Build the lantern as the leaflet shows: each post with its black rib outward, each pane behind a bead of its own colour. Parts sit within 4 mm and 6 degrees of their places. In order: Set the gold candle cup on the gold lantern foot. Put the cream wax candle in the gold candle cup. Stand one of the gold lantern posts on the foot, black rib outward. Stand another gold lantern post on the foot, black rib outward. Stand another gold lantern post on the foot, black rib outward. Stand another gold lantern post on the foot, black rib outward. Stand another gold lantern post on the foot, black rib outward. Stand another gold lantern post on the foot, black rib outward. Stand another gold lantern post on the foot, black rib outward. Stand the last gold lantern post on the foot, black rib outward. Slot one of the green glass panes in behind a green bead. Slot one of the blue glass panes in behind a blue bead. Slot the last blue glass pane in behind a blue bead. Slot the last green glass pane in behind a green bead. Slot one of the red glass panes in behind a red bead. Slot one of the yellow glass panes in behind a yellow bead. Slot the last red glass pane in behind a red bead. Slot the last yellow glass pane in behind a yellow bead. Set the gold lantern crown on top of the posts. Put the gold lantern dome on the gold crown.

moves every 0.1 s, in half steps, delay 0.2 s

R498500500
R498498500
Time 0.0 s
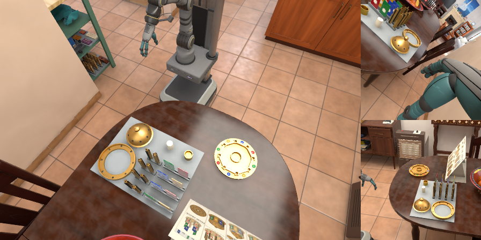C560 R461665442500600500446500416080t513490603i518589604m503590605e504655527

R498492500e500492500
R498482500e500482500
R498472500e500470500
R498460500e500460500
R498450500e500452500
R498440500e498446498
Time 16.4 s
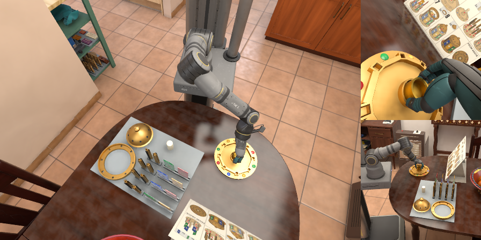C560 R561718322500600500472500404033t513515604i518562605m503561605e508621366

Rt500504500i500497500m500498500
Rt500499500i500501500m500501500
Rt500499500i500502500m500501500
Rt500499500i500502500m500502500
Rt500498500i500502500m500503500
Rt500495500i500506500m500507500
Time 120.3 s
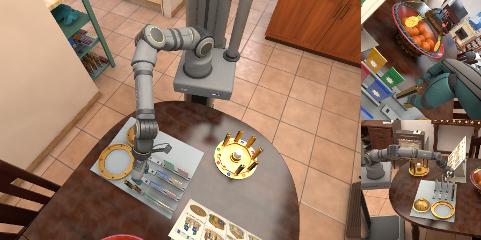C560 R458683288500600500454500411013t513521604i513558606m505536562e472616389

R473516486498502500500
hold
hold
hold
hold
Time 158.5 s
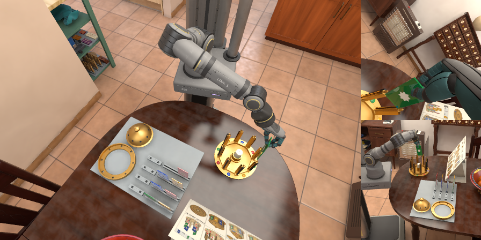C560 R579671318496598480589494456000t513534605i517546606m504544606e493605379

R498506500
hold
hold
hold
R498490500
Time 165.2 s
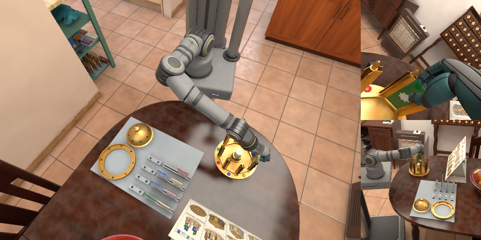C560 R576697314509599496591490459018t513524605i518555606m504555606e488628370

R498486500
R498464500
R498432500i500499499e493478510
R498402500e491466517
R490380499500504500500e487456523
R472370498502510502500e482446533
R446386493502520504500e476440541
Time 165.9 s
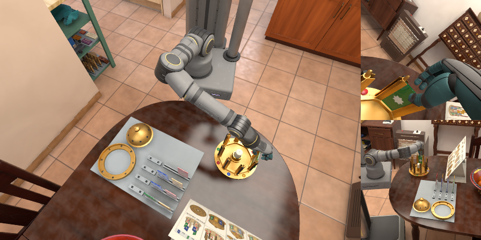C560 R576687314509599495591489459018t513524605i518554605m504555605e487624372

R423418488504532506500e473438550
R407456485504542508500e475438554
R403484484506548508500e481442553
R401502484506552508500e489444551
R403510484506552508500e495448546
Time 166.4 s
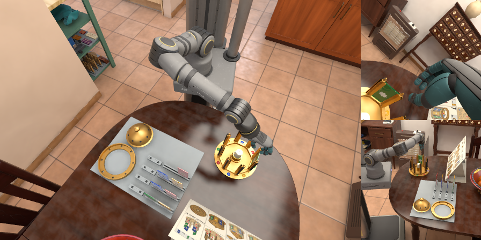C560 R564670312506600496582493444018t513524605i518554605m504555605e482612381

R401514484506552508500e501452544
R401516484506552506500e504454540
R401516484506552504500e508458538
R401516484504554504500e512460533
R401516484504554504500
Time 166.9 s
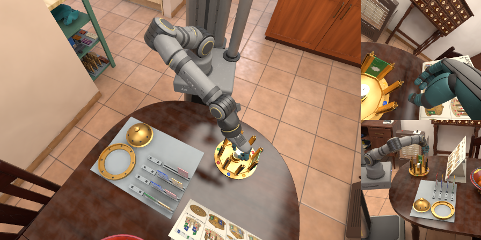C560 R545672309500600499558499419018t513524605i518554605m504555605e482603390

R401516484502554502500
R401516484502552502500
R401516484500552500500
R401514484498552500500
R401514486496552500500
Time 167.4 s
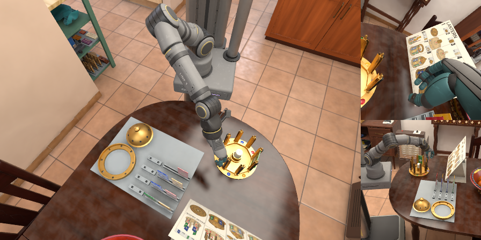C560 R527675306499600502526502404018t513524605i518554605m504555605e485597395

R401514486496552500500e524480505
R401516486494552502500e522486501
R403516486494554502500
R403516486492554502500
R401516486492552502500
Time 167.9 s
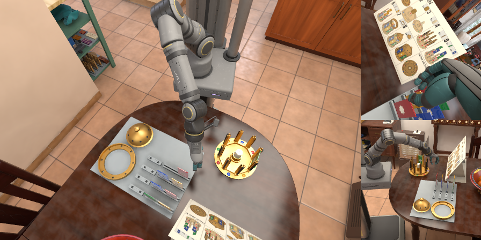C560 R508679303500600500492500400018t513524605i518554605m504555605e489593396

R397516484492552502500
R393524484492546504500
R395538482494536504500
R409552485494524502500e474536471
R435560490498514502500
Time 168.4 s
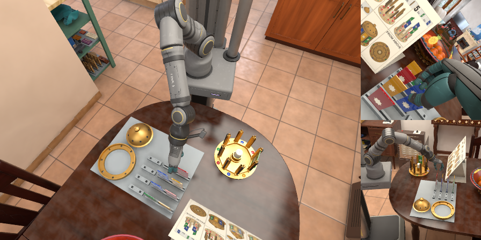C560 R488682300498600495459495409018t513524605i518554605m504555605e490595392

R462552496
hold
R494516500
hold
hold
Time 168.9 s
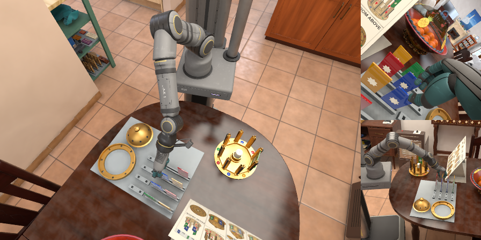C560 R478692299496600494451493413018t513524605i518554605m504555605e487600388

hold
hold
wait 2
Re476512507
Re451528515
Re431542522
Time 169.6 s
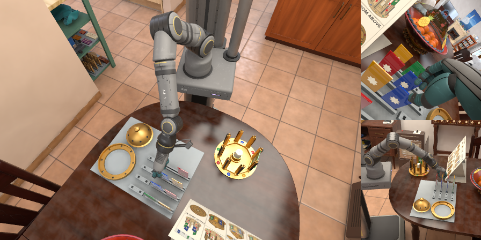C560 R478692299496600494451493413018t513524605i518554605m504555605e487600388

Re421554525
R498498498e421566525
Re421576527
Re427586526
Re433596524
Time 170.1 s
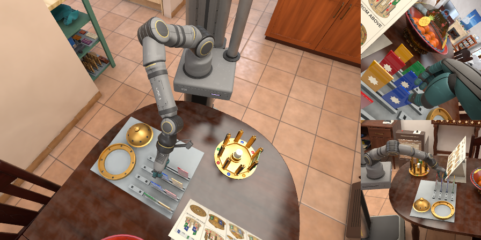C560 R478692299496600495452493413018t513524605i518554605m504555605e473610393

Re439606524
Re457586516
R498498500
R498498500498500500500
hold
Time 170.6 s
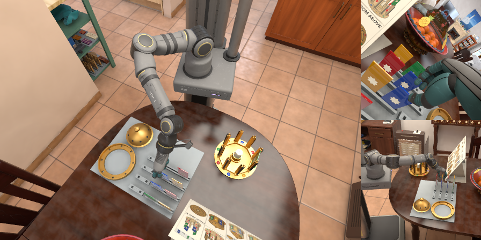C560 R478692299496600495451493413018t513524605i518554605m504555605e462627396

hold
hold
R500510500t500503500i500499500m500498500
R500522500t500505499i500498500m500499500
R500538498t501516495i499492497m500496498
R500548498500500498500t500502499i499500500m500499500
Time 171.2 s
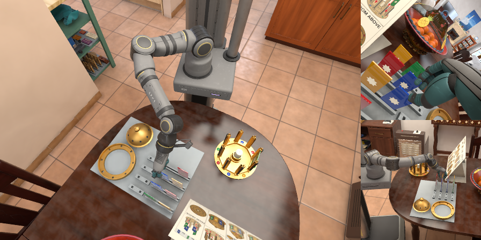C560 R478692299496600494452493413016t513525605i518554605m504554605e462628397

R500552498t501509497i500495498m500497499e498530492
R500548500t499493502i501503502m500500501e498528494
R500532500t500501500i501500500e498522496
R500518500t501506498i500496499m500498499
Rt500495502i500501501m500501501
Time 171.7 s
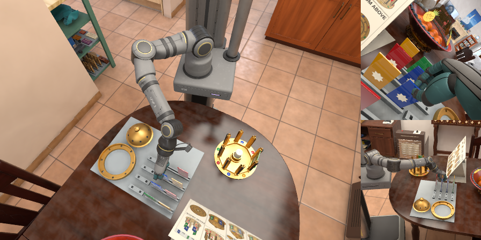C560 R478701298497600494451493413006t513532603i518550604m504551604e461633395

Rm500501501
Rt499491502i500504501
Ri500502500
Rt500499500
hold
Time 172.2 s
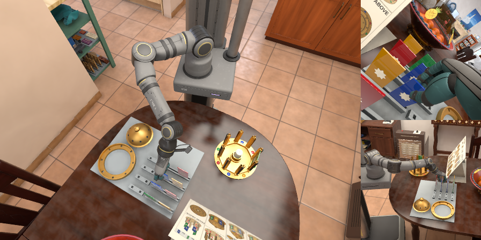C560 R478703298497600494451493413012t513527604i518552605m504552605e461634395

hold
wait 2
Rt500505500i500496500m500495500
hold
Rt500505500i500495500m500494500
Rt500505500i500495500m500494500
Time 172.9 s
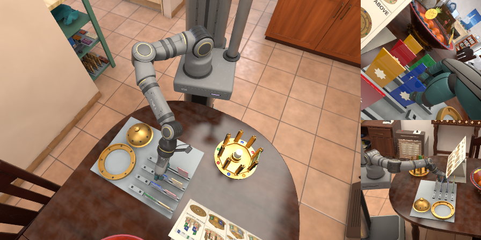C560 R478703298497600494452493413007t513530605i518550605m504549606e461634395

Rt500505500i500495500m500494500
Rt500502500i500495500m500499499
Rt500503498i500499499m500498498
Rt501508497i499497498m500497498
R500492500
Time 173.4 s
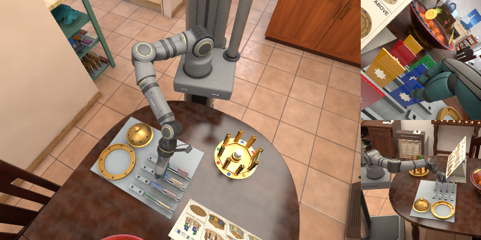C560 R478703298497600494452493413000t513532605i518545606m503545606e461634395

R502478500
R502458500
R500438500m500496498
R498414500
R498390500e505452516
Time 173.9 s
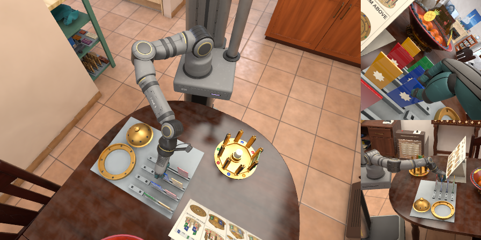C560 R478698298497600494452493413000t513533604i517545605m503545606e461631396

R502368502e507446518
R506354502e511444517
R521352509e515440515
R543358518502500502500e523438511
R574378528502500504500e526440507
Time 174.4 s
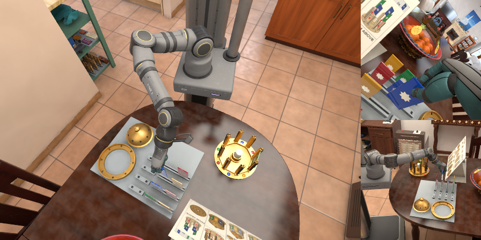C560 R478674299497600493451493413000t513533604i517546605m503544605e463621399

R602404540504500506500e532442498
R623434547504500506500e536448492
R635460554504500506500t499506498i500496499m501498499e539452484
R641480556504500506500e545458475
R646494558504500506500e550464467
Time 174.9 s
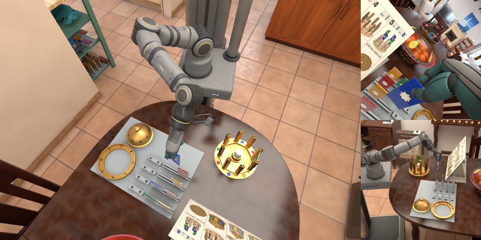C560 R497656306494600495452493413000t513533604i517546605m503544605e469610399

R646502558504500506500e556468459
R646504558504500506500e563470454
R646506560504500506500e571472450
R646504558504500506500e581476447
R646506560504500506500e589480445
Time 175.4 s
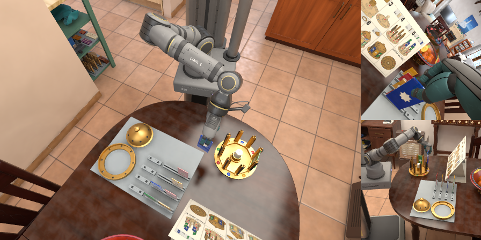C560 R525655317490599498452493413000t513533604i517546605m504545605e479603392

R646504558504500506500e599484444
R646504558504500506500e605490446
R644504558504500506500e613496449
R639510556504500506500e616500457
R629520553e617494473
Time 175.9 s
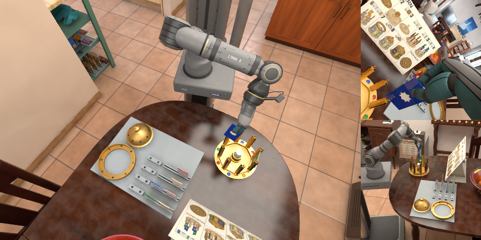C560 R553657328485599500452493413000t513533604i517546605m504545605e498600381

R605534544e599498482
R570546530e569506486
R537544518
R514530507
hold
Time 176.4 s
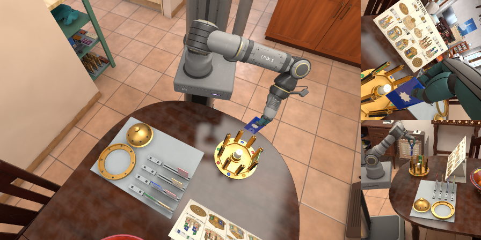C560 R573663336483599501452493413000t513533604i517546605m504545605e516601376

hold
hold
hold
hold
hold
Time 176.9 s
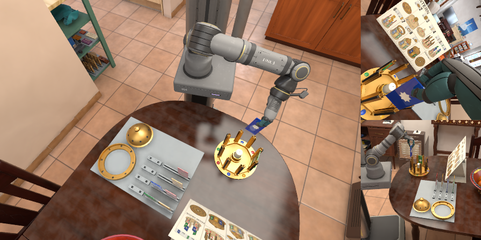C560 R573665336483599502452493412000t513533604i517546605m504545605e517601376

hold
R496498500
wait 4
R498504500500496500500
R496510500500492500500
R496514500500490500500
R494516500500490500500
R494516500500488500500
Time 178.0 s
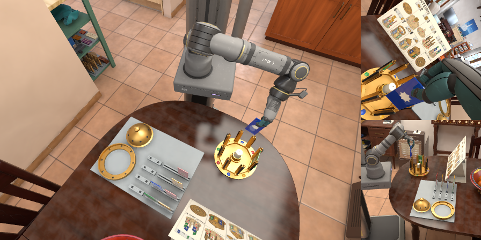C560 R573665336483599501453493412000t513533604i517546605m504545605e516601376

R494516500500488498500
hold
hold
hold
R498500500
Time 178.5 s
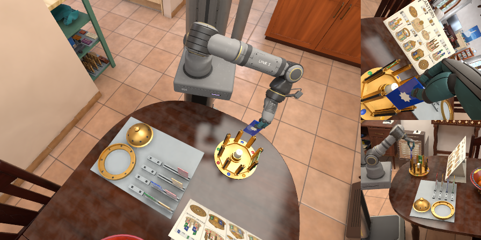C560 R573669336484599500460493408000t513533604i517546605m504545605e514601376

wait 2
R498504500
R498508500
R500508500
R502506498
R504504498
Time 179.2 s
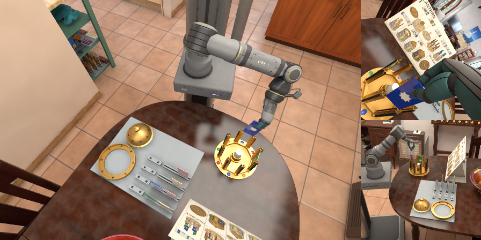C560 R573670336484599500461493408000t513533604i517546605m504545605e514602376

hold
R502504498
R500506498
R498512500
R498514500
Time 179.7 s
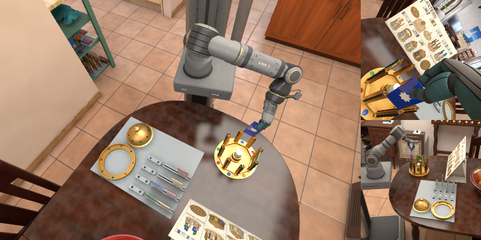C560 R573671336484599500461493408000t513533604i517546605m504545605e515602375

hold
R496506500
hold
hold
hold
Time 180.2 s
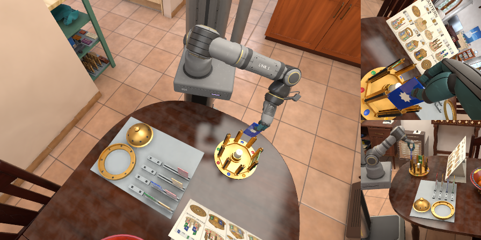C560 R573673336484599500461494408000t513533604i517546605m504545605e515603375

hold
R490508505496500492500e480502501
R481522511491500482500
R477544513489498479500
R477562513489498481500
R484580509493500484500
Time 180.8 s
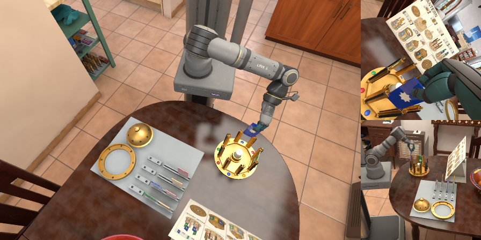C560 R572675337489599497460493408000t513533604i517546605m504545605e511603375

R488590507495500490500e501534474
R494588502
R496580502
R498562502
R498544502
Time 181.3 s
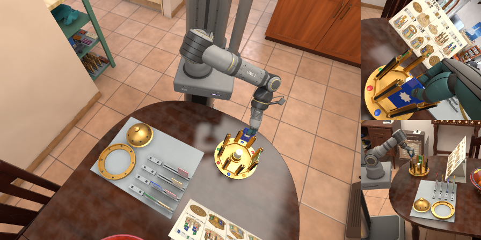C560 R570689338496600493460492409000t513533604i517546605m504545605e510607372

R498524500
hold
hold
hold
hold
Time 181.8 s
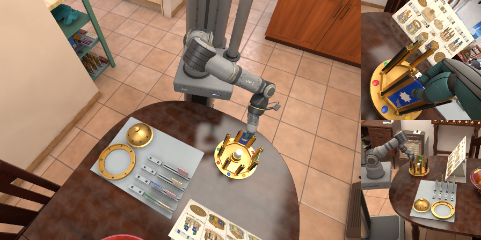C560 R570698338497600493460492409000t513533604i517546605m504545605e513611369

Rt500503499i500498499m500499500
Rt500501500i500499500m500499500
Rt500499500i500501500m500501500
Rt500498500i500502500m500502500
Rt500498500i500503500m500503500
Rt500497500i500503500m500503500
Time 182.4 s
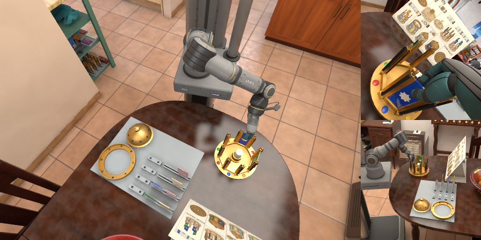C560 R570698338497600493460492409001t513532605i517546606m504545606e513611370

Rt500493500i500507500m500508500
hold
hold
hold
Rm500501499
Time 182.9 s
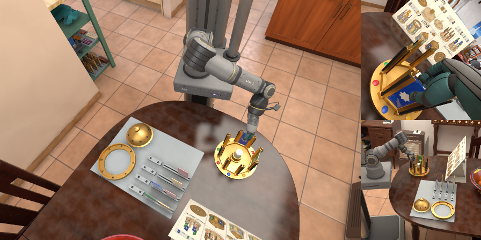C560 R570698338497600493460492409015t512525605i517554605m504554606e513611370

hold
R498488500
R498466500
R498434500e481470521
R498404500e472456534
R484388493e458450542
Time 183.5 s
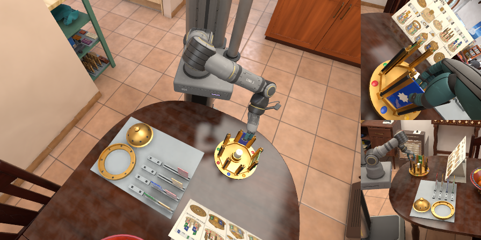C560 R570694338497600493460492409018t512524605i517555605m504555605e512609371

R461388482e443448551
R430414466500502500500e427460552
R399450450e417476551
R378484439500504500500e415490547
R368504431500504500500e416500543
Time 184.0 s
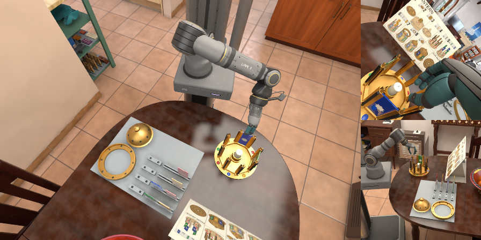C560 R562676334497600493460492409018t512524605i517555605m504555605e501601380

R364512430500504500500e422506541
R364516430500504500500e428512538
R364516432500506500500e434516536
R364516432
R362516432500506500500
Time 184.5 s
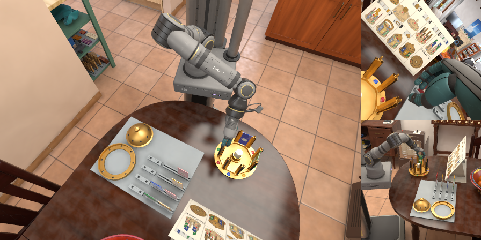C560 R536677321497600493457493410018t512524605i517555605m504555605e485602388

R362516430
R362516430500504500500
R364516430500504500500e459532512
R364514430498504500500e462538508
R364514432498504500500e466542502
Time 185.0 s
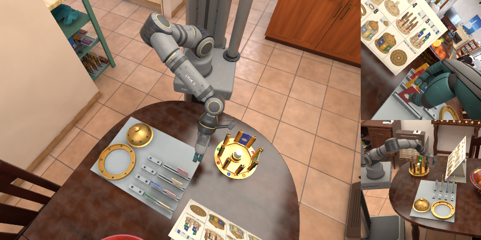C560 R510680307497600494455493411018t512524605i517555605m504555605e476606392

R364516432498504500500e472542498
R364516432500504500500e475546489
R370522433500504500500e481550483
R380532441e485554479
R405544453e489552479
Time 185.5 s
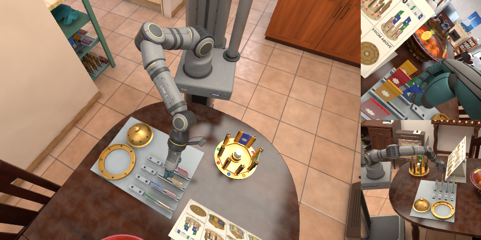C560 R484684294497600494452494412018t512524605i517555605m504555605e471614392

R436552468e493546480
R465546482e495534484
R485530491
hold
hold
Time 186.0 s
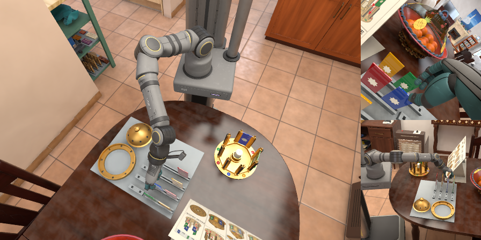C560 R471692288497600494452494413018t512524605i517555605m504555605e469623388

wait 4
R502500500
hold
hold
hold
R502508500t500502500i500498500m500498500
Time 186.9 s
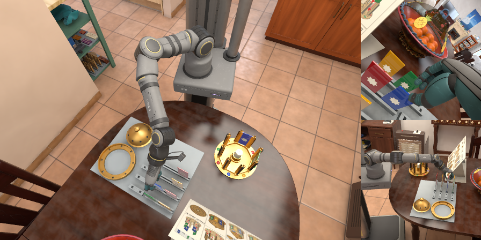C560 R471693287497600494452493413018t512524605i517555605m504555605e469623388

R502520500t500504499i500497499m500499500
R500534500t501514496i500491497m500497499
R500546502500502502500t500502500i500499500m499500500
R500548502t501508498i500495499m500497499
R500544502t500494502i500504502m500499501
